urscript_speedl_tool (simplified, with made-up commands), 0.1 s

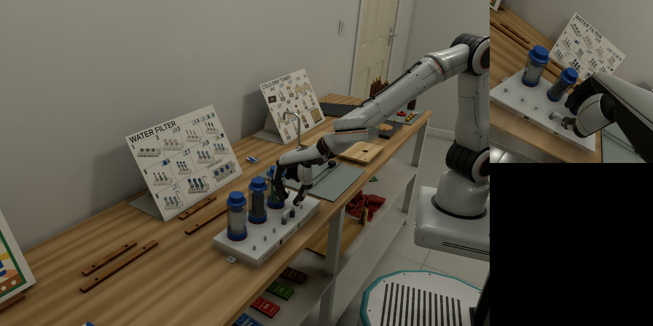R 135 620 1020, -7 100 2, -80 -7 60, 24, tips 21 44 176, 33 89 178, 9 89 178, -14 58 92, -30 56 83. Base. Camera 1517, 0 44 90, 100 0 0

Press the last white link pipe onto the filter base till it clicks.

speedl(in_tool([-0.026, 0.044, -0.251, 0.00, 0.00, 0.00]), a=5)
rq_move(211)
set_thumb([0.000, 0.000, 0.000])
set_index([0.000, 0.000, 0.000])
set_middle([0.000, 0.000, 0.000])
set_ring([0.000, 0.000, 0.000])
set_little([0.000, 0.000, 0.000])
set_base([0.000, 0.000, 0.00])
